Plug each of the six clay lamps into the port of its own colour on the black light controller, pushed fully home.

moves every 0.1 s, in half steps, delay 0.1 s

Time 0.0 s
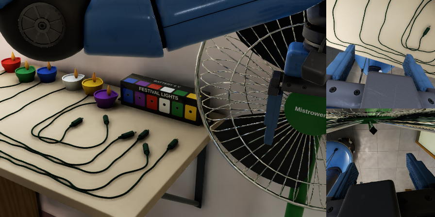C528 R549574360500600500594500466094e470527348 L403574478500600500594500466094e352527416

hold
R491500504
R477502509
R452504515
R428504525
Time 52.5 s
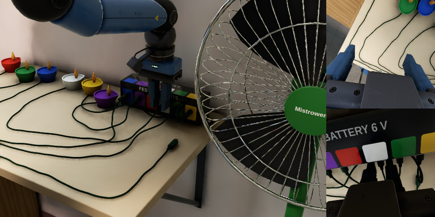C528 R500617471501600503587500451021e450537408 L378574512500600500600500491094e344527440

R495492417
R507504408
R524512413498500501500
R539516424496500501500
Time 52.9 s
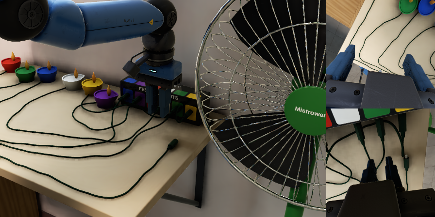C528 R500616452501600503587501451025e443540396 L377574511500600500600500491094e344527440

R535514445496500501500
R524508466496500501500
R514502484
hold
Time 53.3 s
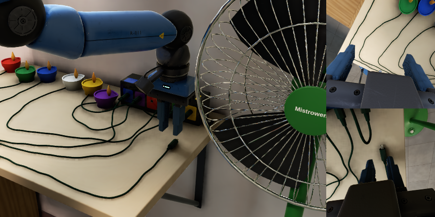C528 R507618442500600501587501451025e445540395 L378574512500600500600500491094e344527440

hold
hold
R500500500
R500502500
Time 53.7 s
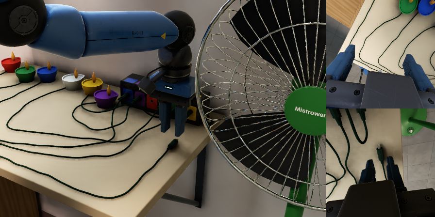C528 R507618442500600500587500451025e445540395 L377574512500600500600500491094e344527440

R499512498
R499522498
R499530498
R500532500
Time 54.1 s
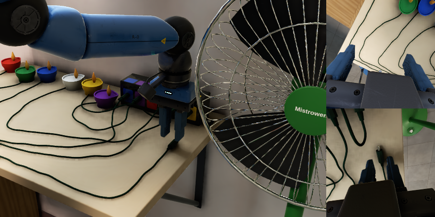C528 R507623441500600500587500451025e446540396 L377574512500600500600500491094e344527440

R500528500
R498522501
R497512499
R500502500
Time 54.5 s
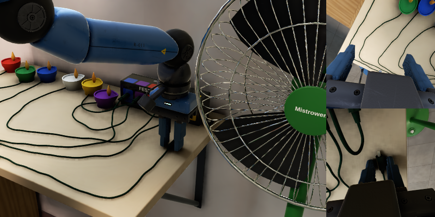C528 R507628442500600500587500451025e447539397 L378574512500600500600500491094e344527440

hold
R500498500500500500475
hold
hold
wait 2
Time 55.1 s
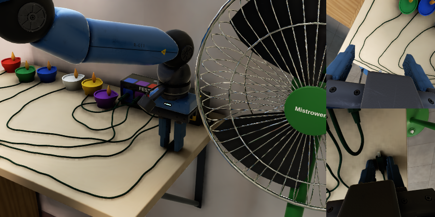C528 R507628442500600500587500451013e447539397 L377574512500600500600500491094e344527440

hold
R500498500
R500484500
R499468503
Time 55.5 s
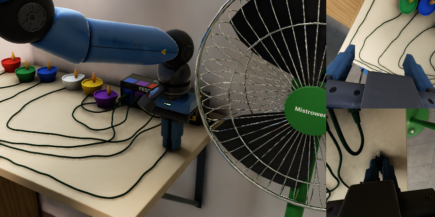C528 R507626442500600500587500451012e447540397 L377574512500600500600500491094e344527440

R486458516
R472458535
R457472558502500499500
R446488575504500499500
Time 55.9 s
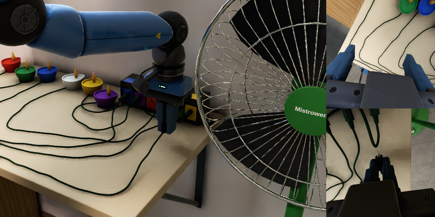C528 R501618449500600501587500451012e444540397 L377574512500600500600500491094e344527440

R439496579
R444498580502500499500
R460502572504500499500
R479508561
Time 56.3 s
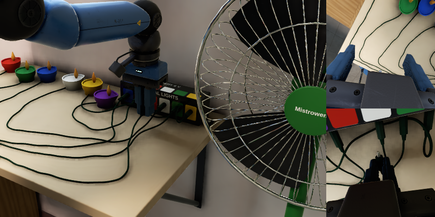C528 R489618466502600502587499451012e443539402 L377574512500600500600500491094e344527440

R497512544
R508514529
R507510514
hold
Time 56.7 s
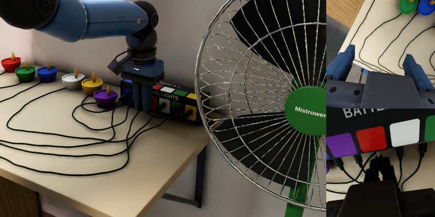C528 R490621474502600503587500451012e447537409 L378574512500600500600500491094e344527440

hold
hold
R504498505
R509498512
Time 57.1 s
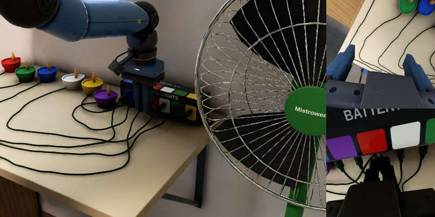C528 R490621474502600503587500451012e447537409 L377574512500600500600500491094e344527440

R510498516
R507500514
R507498514502500499500
R509496514
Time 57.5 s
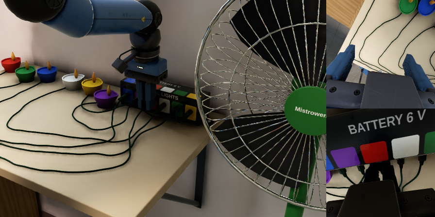C528 R491621476501600502587500450012e449535412 L377574512500600500600500491094e344527440

R510496516
hold
hold
R511496519505500496500
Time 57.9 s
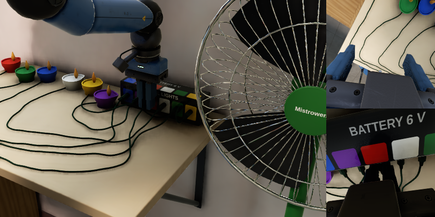C528 R492620477501600502587500451012e449535413 L377574511500600500600500491094e344527440

R515494524507500495500
R520494531509500495500
R522492537
R521492535509500495500
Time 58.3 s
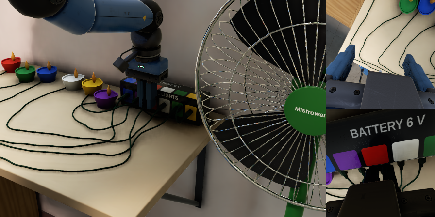C528 R492620478501600503587500450012e450534415 L377574511500600500600500491094e344527440

R520492531
hold
hold
R509496514506500498500
R502498499502500499512
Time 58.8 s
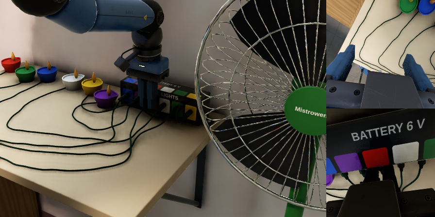C528 R492620478501600502587500451012e450534415 L377574511500600500600500491094e344527440

R499500496
hold
hold
hold
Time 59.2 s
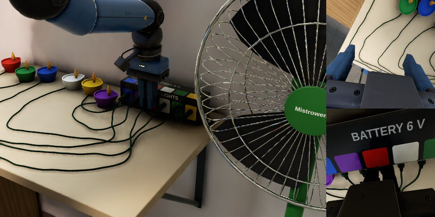C528 R492620478501600503587500451021e450535414 L378574512500600500600500491094e344527440

R499498498500500500500
hold
R499488498
R495472493500500500540
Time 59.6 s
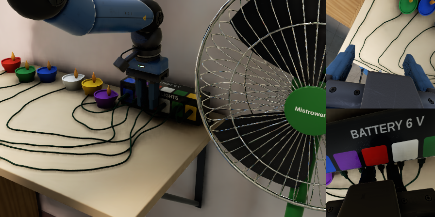C528 R492620477501600503587500451024e449535413 L377574512500600500600500491094e344527440

R493454486504500499540
R490440478507500495540
R489428470511500494540
R488422466514500493540
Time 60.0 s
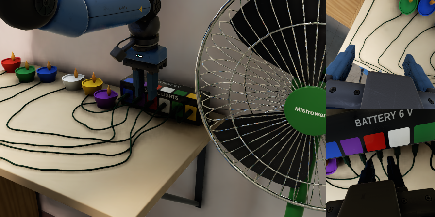C528 R490609474504600507587500451041e443539403 L377574512500600500600500491094e344527440

R488422466514500491540
R489428470512500491532
R492444477511500494500
R495466485
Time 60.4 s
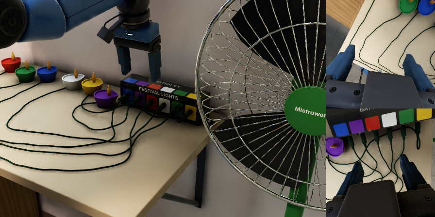C528 R488592467510598517587500451085e435542391 L377574512500600500600500491094e344527440

R498484494502500499500
hold
hold
hold
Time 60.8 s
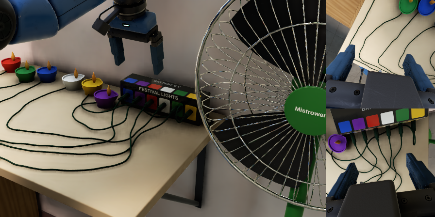C528 R487589466510598519587500451094e435542391 L377574512500600500600500491094e344527440

hold
hold
hold
hold
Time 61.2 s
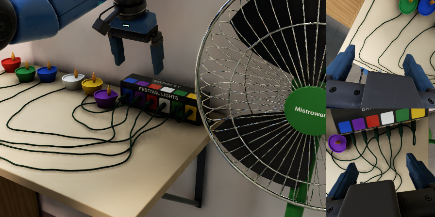C528 R487589466510598519587500451094e435542391 L377574512500600500600500491094e344527440

hold
hold
hold
hold
